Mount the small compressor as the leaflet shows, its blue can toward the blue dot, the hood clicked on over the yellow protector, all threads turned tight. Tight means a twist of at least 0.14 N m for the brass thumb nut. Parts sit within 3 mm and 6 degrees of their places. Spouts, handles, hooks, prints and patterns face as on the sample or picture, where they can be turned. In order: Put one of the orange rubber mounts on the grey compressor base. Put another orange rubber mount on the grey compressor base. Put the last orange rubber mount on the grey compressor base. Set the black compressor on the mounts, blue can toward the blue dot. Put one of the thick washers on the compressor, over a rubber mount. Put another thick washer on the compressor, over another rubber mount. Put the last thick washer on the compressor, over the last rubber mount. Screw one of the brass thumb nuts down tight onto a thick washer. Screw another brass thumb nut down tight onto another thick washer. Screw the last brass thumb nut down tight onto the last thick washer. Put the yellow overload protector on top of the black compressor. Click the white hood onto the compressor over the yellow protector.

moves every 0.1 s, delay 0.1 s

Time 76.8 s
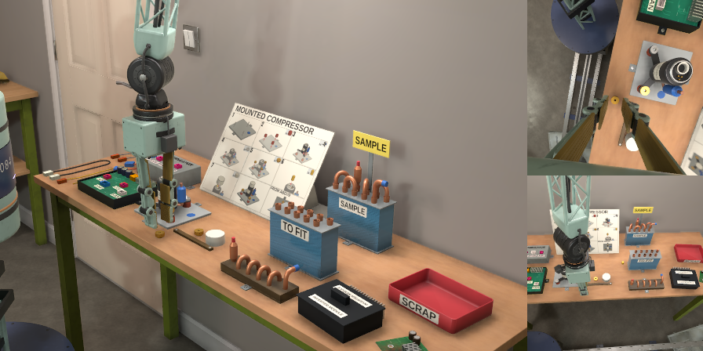C521 R440671646500600500569500573035e449469644

R500515500
R500512500
R500508500
R500504500
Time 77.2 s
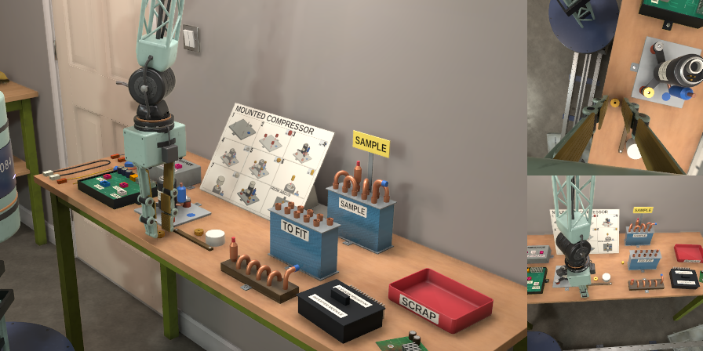C521 R440676646500600500569500573035e452475644

hold
hold
hold
R500500500500500500485
hold
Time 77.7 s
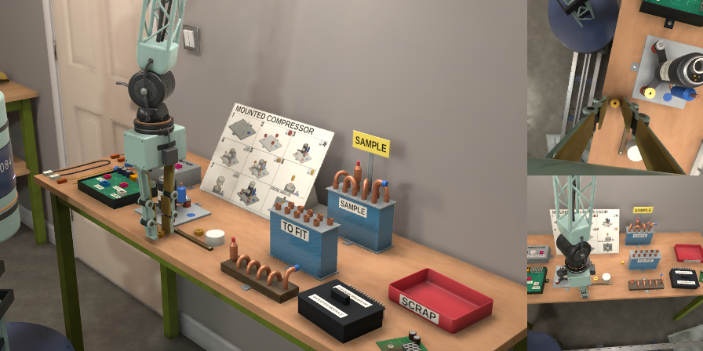C521 R440677646500600500569500573035e453475643

hold
hold
R500500500500500500497
hold
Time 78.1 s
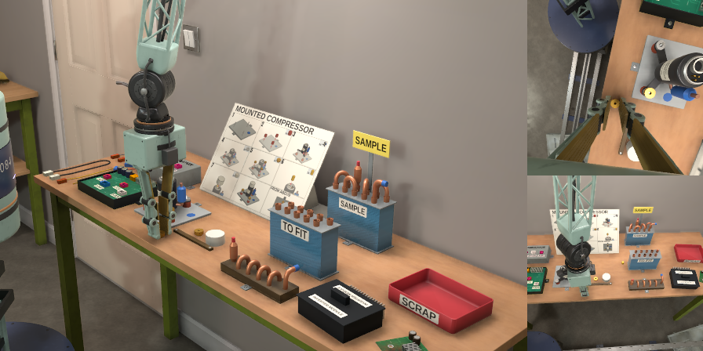C521 R440677646500600500569500573021e453475643

R500495500
R500487501500499500500
R498474505500496500500
R495463513500492500500
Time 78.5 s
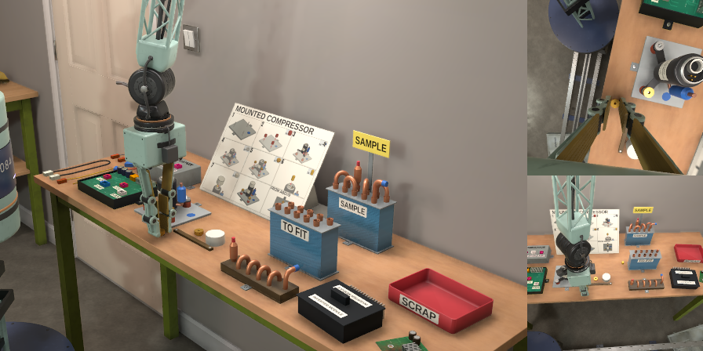C521 R440673647500600500568500573020e449469645

R493458522500488500500
R491460529500484500500
R489467532500481501500
R488474533500481501500
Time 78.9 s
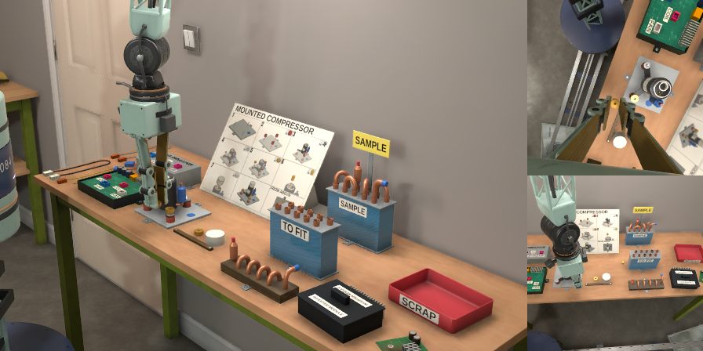C521 R437657656501600500553500585020e438452658

R489482534500481501500
R489487534501481501500
R489494533501481501500
R490501532501481501500
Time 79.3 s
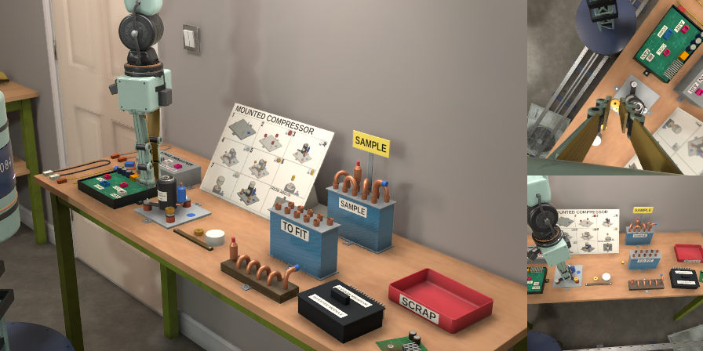C521 R432649670500600499527501596020e432446673

R491512530501482501500
R491522526501485500500
R493529519502489500500
R496532512502494500500
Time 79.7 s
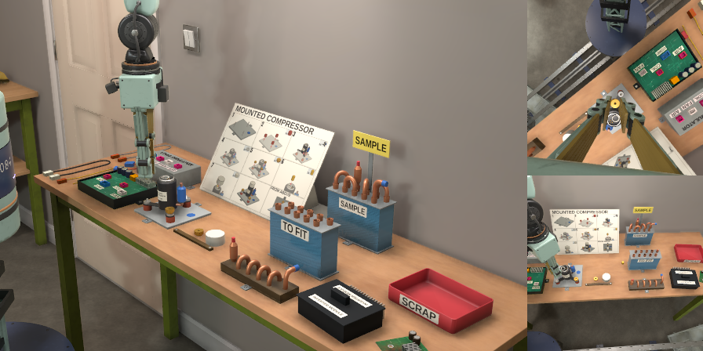C521 R428655682500600499503501600020e440455685

R498528504501497501500
R499520501
R500511500501500500500
hold
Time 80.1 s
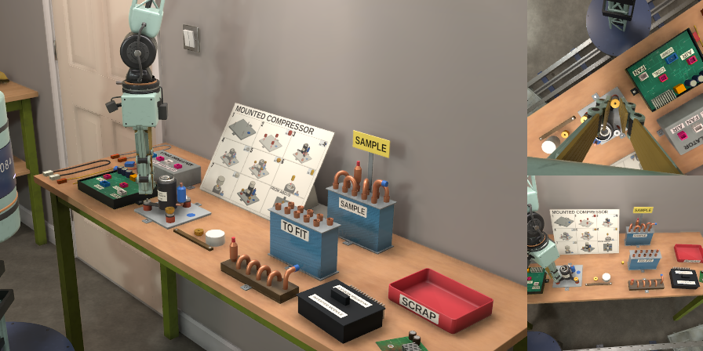C521 R427666684499600499499501600020e448465687

hold
hold
R500502500
R500505500
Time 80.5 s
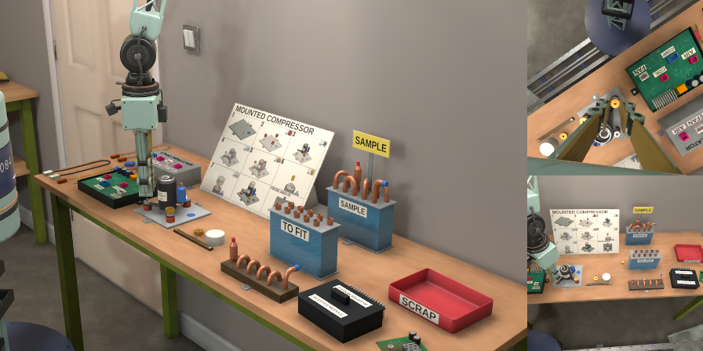C521 R427666684500600500499500600020e448466687

R500506500
R500506500
R500505500
R500505500500503500500
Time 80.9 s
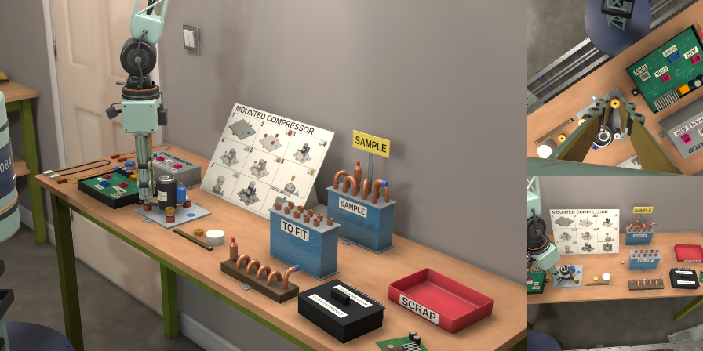C521 R427669684500600500499500600020e450469687

R500503499500517500500
R500501499500530500500
R500501500500524500500
hold
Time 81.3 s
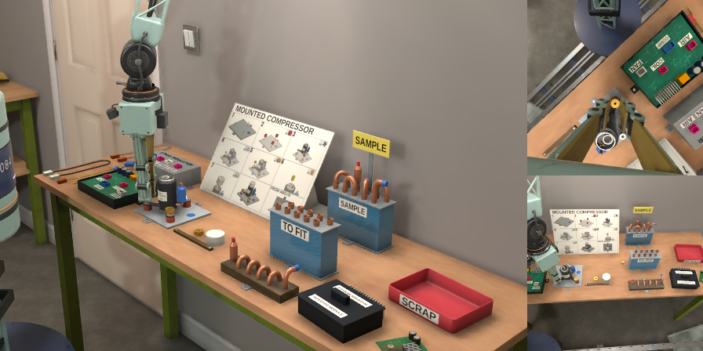C521 R427669684500600500526500597020e451469687

R500501500500502500500
hold
hold
R500501500500500500505
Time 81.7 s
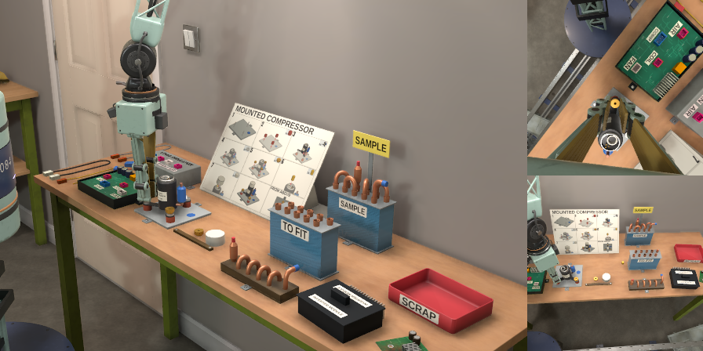C521 R427669684500600500530500595020e451469687

hold
hold
hold
hold
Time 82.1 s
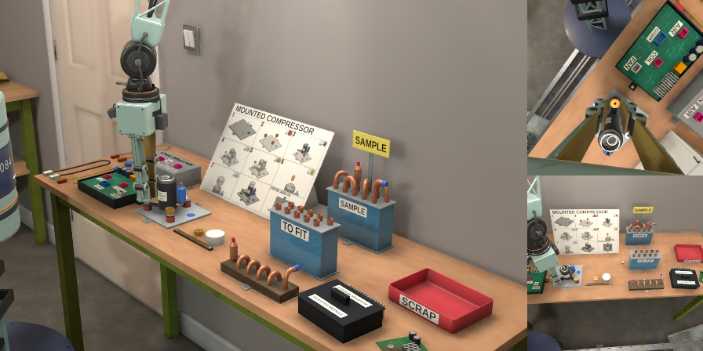C521 R427669684500600500530500595026e451469687

R501500502
R501500505
R495500507
R490500507
R492500506500500500500
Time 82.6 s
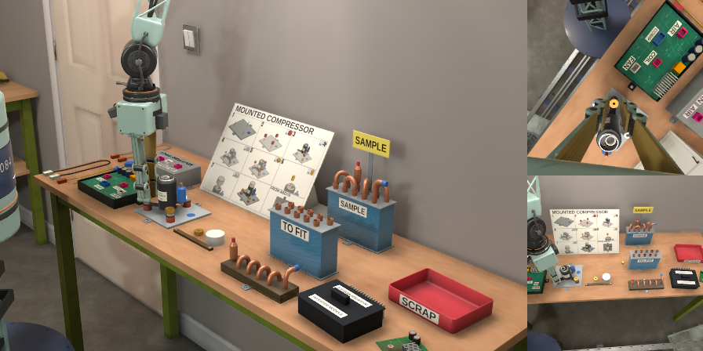C521 R426669685500600500530500595027e451470689

R498500504
hold
hold
hold
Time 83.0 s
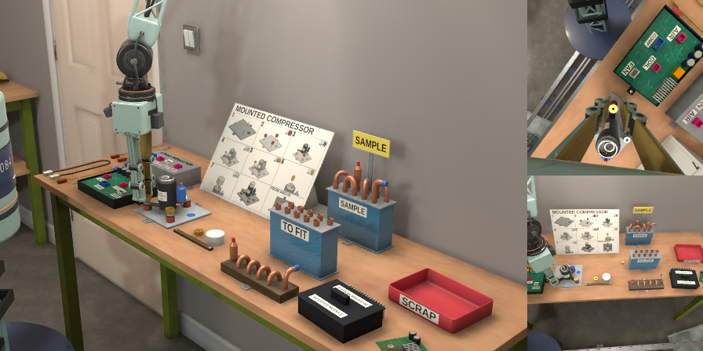C521 R424670686499600499531501595027e451470691

hold
hold
hold
R502500498502498501500
